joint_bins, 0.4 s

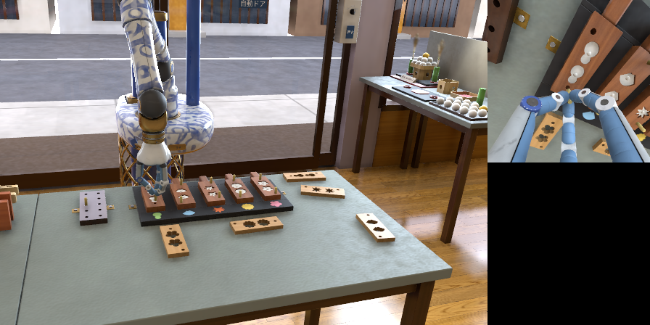R joints 26 39 20 112 -21 34 -82, 481 -70 73, -1 1 -100, 0 100 1, 2, tips 0 -8 145, 8 4 146, -9 5 146. Torso joints 576. Base. Camera 1715 -233 664, -88 30 -37, 30 95 5

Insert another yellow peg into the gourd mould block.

134 135 132 124 131 130 120 1 128 128 128 128 128 128 129 129 128 128 128 128 128
